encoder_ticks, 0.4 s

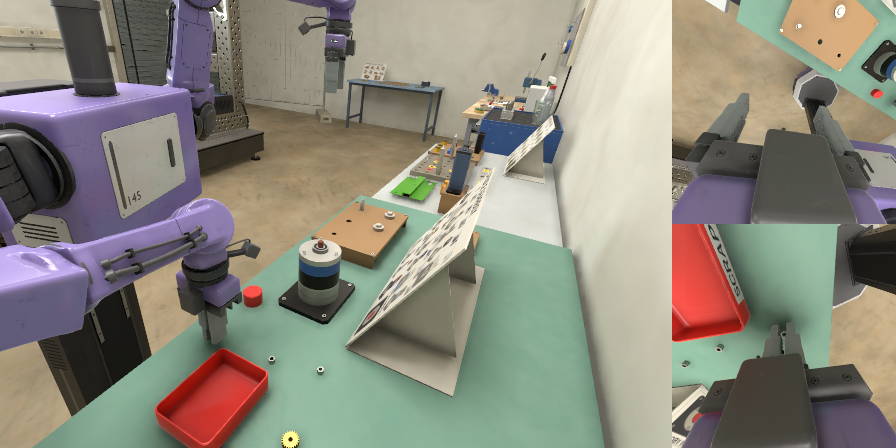R joints 99 54 66 142 53 90 -11, 303 -143 25, 0 0 -100, -95 31 0, 9. L joints 170 -11 -44 93 48 -105 -10, 392 436 385, 0 0 -100, 0 -100 0, 94. Torso joints 739. Base. Camera 562 -557 488, -12 88 -46, 98 17 7
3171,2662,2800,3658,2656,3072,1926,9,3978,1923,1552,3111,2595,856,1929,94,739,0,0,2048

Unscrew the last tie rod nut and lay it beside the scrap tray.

3157,2658,2786,3652,2636,3057,1935,0,3977,1923,1553,3110,2595,856,1929,94,739,0,0,2048
